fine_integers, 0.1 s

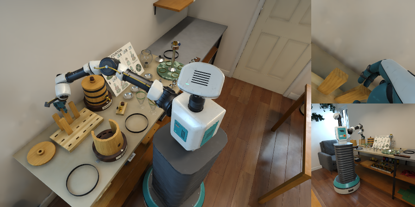R 475 -666 966, -2 7 -100, 34 -94 -7, 34, tips 15 22 124, 24 71 126, 6 71 126, -10 40 66, -22 39 60. Base. Camera 491 276 1857, -44 -51 -74, -78 63 3
47491,-66561,96646,-30218,-5297,144,3444,1468,2194,12445,2381,7149,12571,579,7127,12553,-970,4034,6598,-2172,3892,5986,0,0,0

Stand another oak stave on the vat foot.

47444,-66502,96600,-30226,-5312,138,3447,1482,2190,12447,2313,7192,12569,494,7112,12550,-974,4031,6596,-2154,3890,5929,12,-4,-6
